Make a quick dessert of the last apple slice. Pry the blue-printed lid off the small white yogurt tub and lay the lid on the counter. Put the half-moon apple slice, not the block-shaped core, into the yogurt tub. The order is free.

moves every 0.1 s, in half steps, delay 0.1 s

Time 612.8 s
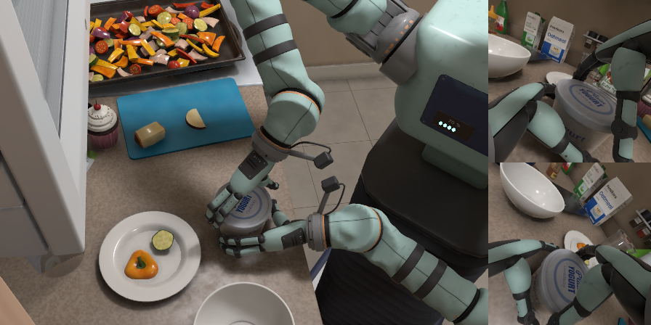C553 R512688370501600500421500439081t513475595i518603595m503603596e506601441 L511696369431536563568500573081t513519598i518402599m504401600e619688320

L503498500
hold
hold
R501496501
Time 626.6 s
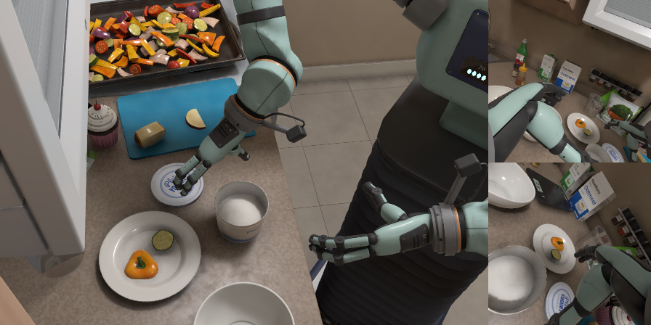C553 R502676375496600505419500442081t512478596i518601597m503602598e509579437 L541646341431536563568500574081t513521597i518401598m503400599e651663311

R552494469491494495500e498510482
R536494478493496496500e493516493
R519496490e494510497
R507496498
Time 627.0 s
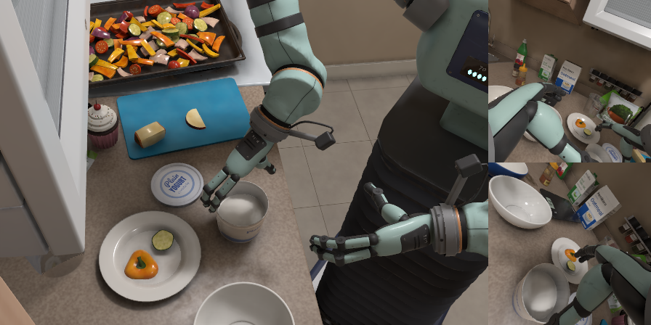C553 R510675369499600500420500439081t512478597i518601597m503602598e508581434 L541645341431536563568500574081t513521597i518401598m503400599e651663311

hold
hold
R503498500 L504498501
R503508500e499512499 L501508501e495528512
R501524501e497526497 L501526501e490556520
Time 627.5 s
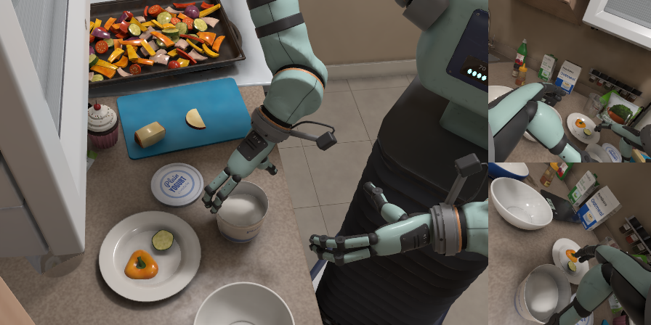C553 R510676369500600500420500439081t512478596i518601597m503602598e508582433 L541646341431536563568500574081t513521597i518401598m503400599e651665312

R501538501e497536495 L501538501e490570520
R501536501e498534493 L500536500e488568516
R503526500e500526497 L503524500e488554513
Re501512499 Le489532512
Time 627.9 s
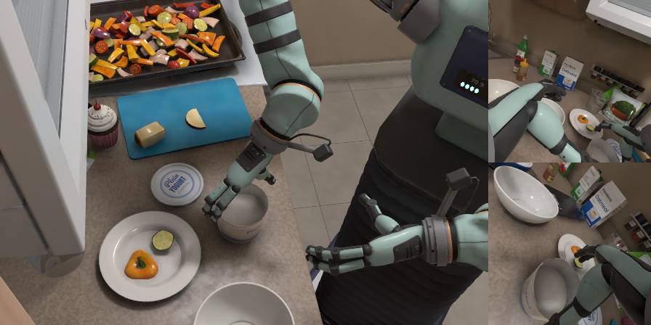C553 R510684369500600500421500439081t512478597i518601597m503602598e507589432 L541655341431536563568500574081t513521597i518401598m503400599e648680316

L504496504
R504494504
hold
hold
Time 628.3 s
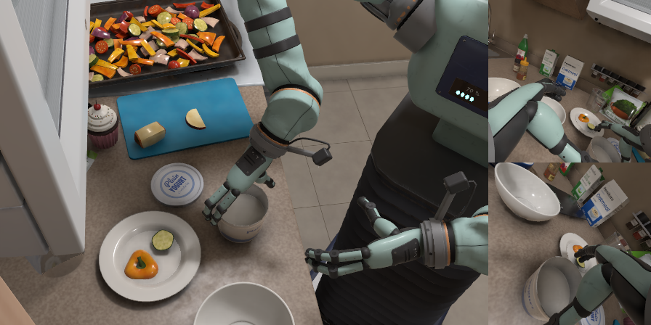C553 R510685370499600500421500439081t512478597i518601597m503602598e507589433 L541655342431536563568500574081t513521597i518401598m503400599e647681317

R497510497
R494518497
R497512500e491514498
hold
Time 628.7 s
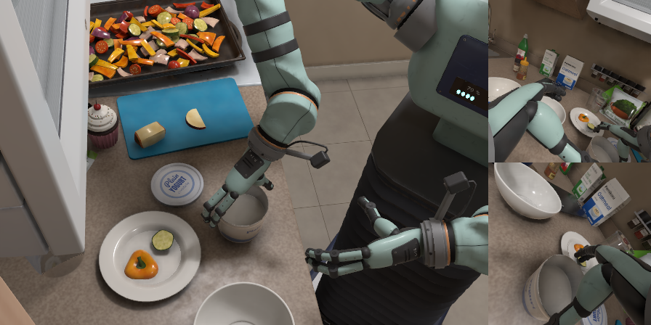C553 R509688369500600500421500439081t512478597i518601597m503602598e506591431 L541655341431536563568500574081t513521597i518401598m503400599e648681317

hold
hold
Rt501501501i500498502m500497502
Rt501504502i500495503m500495503
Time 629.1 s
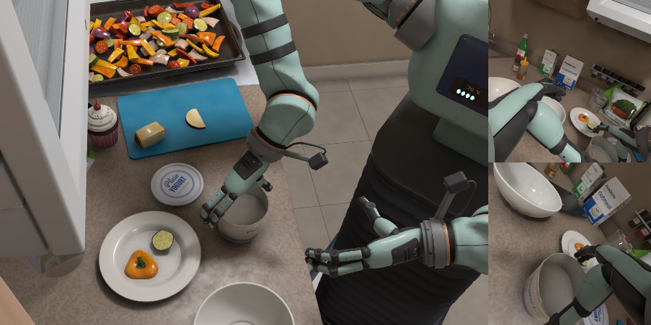C553 R509688369500600500421500439081t512478597i518601597m503602598e506591432 L541655342431536563568500574081t513521597i518401598m503400599e648681317

Rt500504502i500494503m500495503
Rt500504502i500494503m500495503
Rm500496503
Rt500499500i500498502m500496503
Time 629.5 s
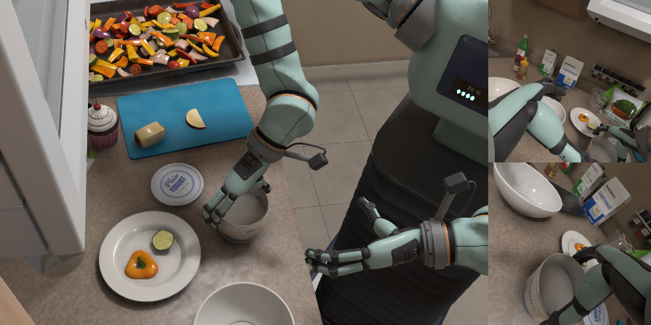C553 R509688369500600500421500439081t513482599i518595600m503596602e506591432 L541655341431536563568500574081t513521597i518401598m503400599e648681317

Rt500496498i500498502m500495503
Ri500496502m500495502
Ri500494503m500494501
Ri500495502m500495500
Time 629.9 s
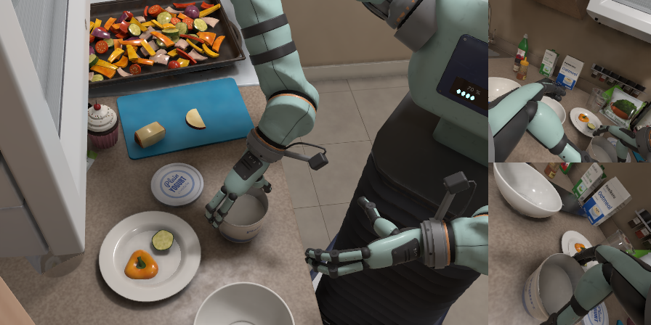C553 R509688369500600500421500439081t513479597i518591603m503590605e506591432 L541655341431536563568500574081t513521597i518401598m503400599e648681317

Ri500496502m500495501
Ri500501500m500494501
Rm500494500
hold
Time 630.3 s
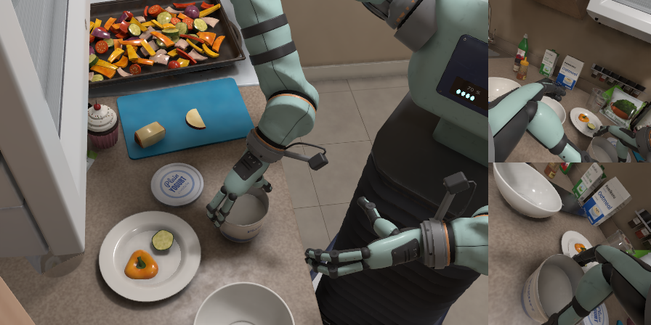C553 R509688369500600500421500439081t513478597i518590604m504583606e506591432 L541655341431536563568500574081t513521597i518401598m503400599e648681317

Rm500496500
Rt500503501i500497501m500499500
Rt500507503i500494502m500498500
Rt500511504i500492502m500497500
Rt500511505m500496500
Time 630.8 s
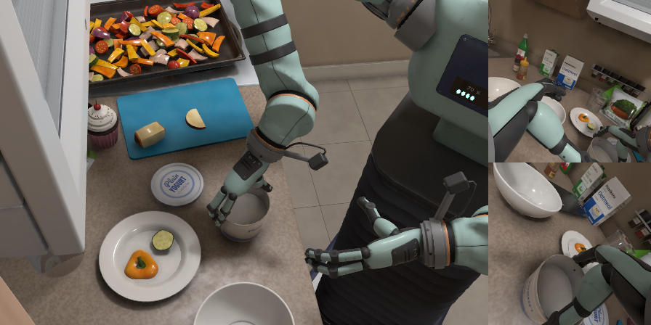C553 R509688369500600500421500439081t513479597i518587605m503581605e506591432 L541655341431536563568500574081t513521597i518401598m503400599e648681317

hold
Ri499493502m500496500
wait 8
R503488500
R503478500
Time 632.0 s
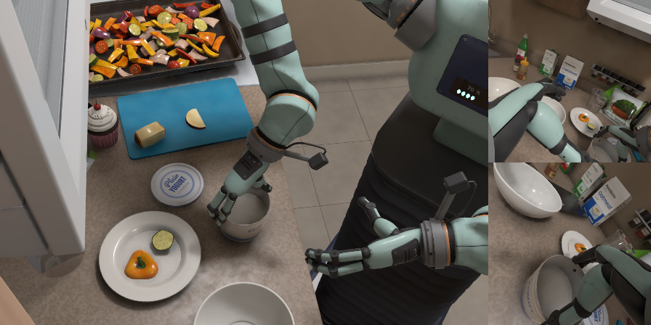C553 R509687369500600500420500439081t513479598i518587605m503580605e506591432 L541655341431536563568500574081t513521597i518401598m503400599e648681317

R501474501i500496501
R501476501i500499500
R503486500i500499500m500499500
R503494500t500502501
